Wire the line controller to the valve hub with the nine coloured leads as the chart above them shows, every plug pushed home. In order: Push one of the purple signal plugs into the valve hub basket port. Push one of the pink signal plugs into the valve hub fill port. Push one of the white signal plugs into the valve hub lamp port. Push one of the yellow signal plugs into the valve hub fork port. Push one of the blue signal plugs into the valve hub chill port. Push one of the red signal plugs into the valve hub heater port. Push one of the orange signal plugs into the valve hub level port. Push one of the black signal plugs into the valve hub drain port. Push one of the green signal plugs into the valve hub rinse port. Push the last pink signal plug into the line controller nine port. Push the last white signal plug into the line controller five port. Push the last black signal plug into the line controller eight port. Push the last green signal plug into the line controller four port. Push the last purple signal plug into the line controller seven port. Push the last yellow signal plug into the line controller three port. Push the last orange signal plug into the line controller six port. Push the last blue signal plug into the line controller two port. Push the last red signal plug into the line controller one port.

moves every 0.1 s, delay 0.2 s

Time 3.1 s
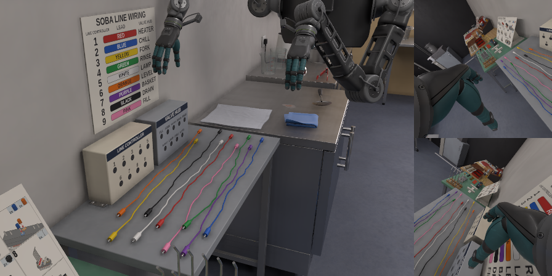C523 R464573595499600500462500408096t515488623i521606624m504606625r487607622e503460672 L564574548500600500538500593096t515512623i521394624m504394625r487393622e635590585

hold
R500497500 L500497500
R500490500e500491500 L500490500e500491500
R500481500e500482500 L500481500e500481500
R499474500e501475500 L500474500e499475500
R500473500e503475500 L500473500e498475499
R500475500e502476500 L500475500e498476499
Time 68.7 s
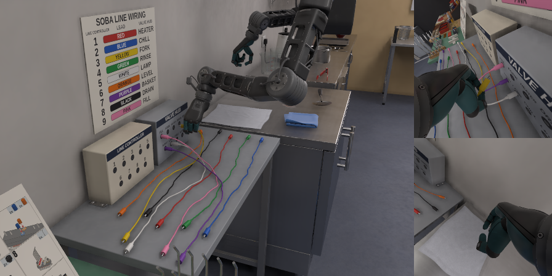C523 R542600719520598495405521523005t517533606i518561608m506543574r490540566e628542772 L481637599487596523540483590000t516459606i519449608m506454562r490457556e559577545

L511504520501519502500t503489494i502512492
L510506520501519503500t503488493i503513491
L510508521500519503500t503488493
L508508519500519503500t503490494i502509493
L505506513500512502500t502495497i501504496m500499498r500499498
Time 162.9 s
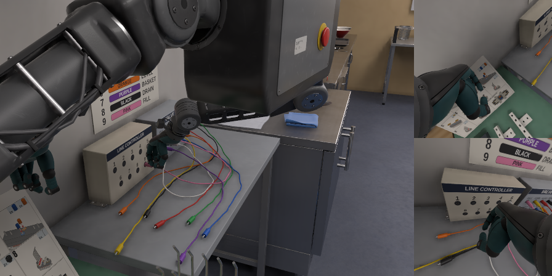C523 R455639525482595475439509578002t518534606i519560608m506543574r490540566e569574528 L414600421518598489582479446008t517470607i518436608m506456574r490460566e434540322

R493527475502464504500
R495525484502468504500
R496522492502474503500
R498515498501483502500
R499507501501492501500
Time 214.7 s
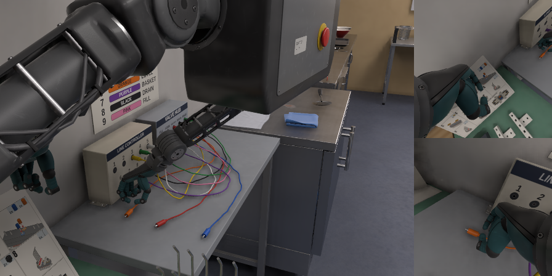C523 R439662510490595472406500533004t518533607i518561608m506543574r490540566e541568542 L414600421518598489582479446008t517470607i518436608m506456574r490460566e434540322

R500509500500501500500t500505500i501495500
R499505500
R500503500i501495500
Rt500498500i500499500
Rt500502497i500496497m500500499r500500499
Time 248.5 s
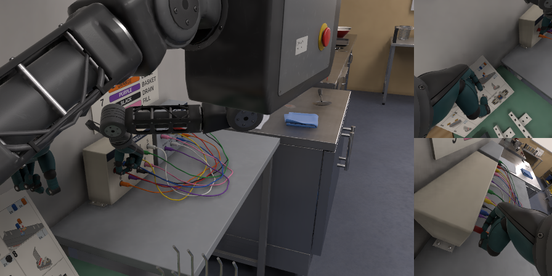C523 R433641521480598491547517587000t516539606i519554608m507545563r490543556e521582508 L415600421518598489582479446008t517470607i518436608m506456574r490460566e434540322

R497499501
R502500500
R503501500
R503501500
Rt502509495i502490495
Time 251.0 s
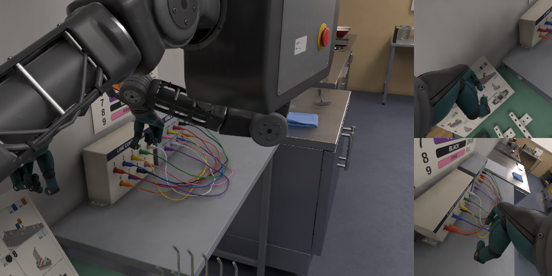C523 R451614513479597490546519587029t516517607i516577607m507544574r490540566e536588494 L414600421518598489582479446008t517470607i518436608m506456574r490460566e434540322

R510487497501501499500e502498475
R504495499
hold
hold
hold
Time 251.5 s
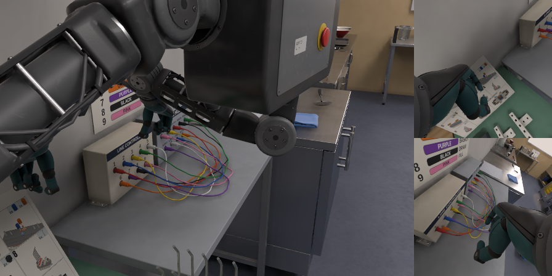C523 R457606512480597491547518587029t516517607i516577607m507544574r490540566e538588476 L414600421517598489582479446008t517470607i518436608m506456574r490460566e434540322

hold
hold
hold
hold
hold
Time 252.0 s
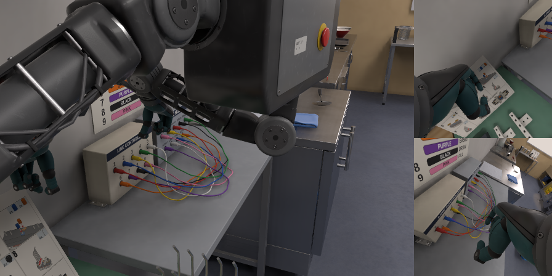C523 R457606512480598491547517587029t516517607i516577607m507544574r490540566e538588476 L414600421518598489582479446008t517470607i518436608m506456574r490460566e434540322

hold
hold
hold
hold
hold
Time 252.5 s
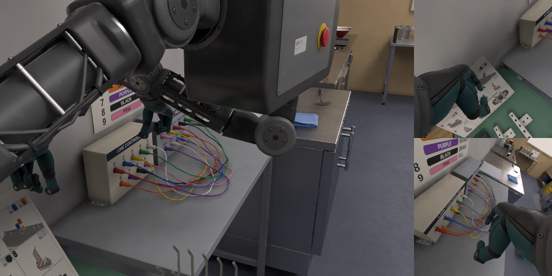C523 R457606512480598491547517587029t516517607i516577607m507544574r490540566e538588476 L414600421518598489582479446008t517470607i518436608m506456574r490460566e434540322

done
